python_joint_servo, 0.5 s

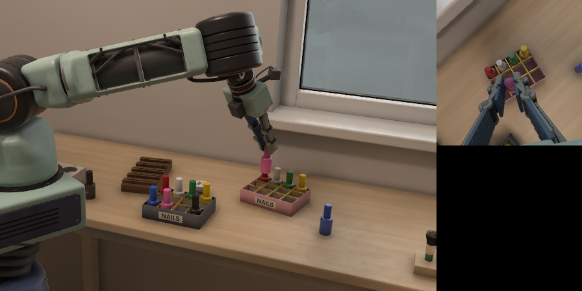R joints 51 74 80 106 -104 60 -117, 655 4 167, 51 0 -86, -1 -100 -1, 16. Torso joints 391. Camera -329 -894 637, 64 69 -34, 75 -66 4
arm.servo_j([0.882, 1.285, 1.401, 1.845, -1.816, 1.040, -2.034])
arm.gripper.move(0.016)
torso.move(0.391)

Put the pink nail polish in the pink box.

arm.servo_j([0.864, 1.308, 1.351, 1.846, -1.870, 1.018, -1.999])
arm.gripper.move(0.000)
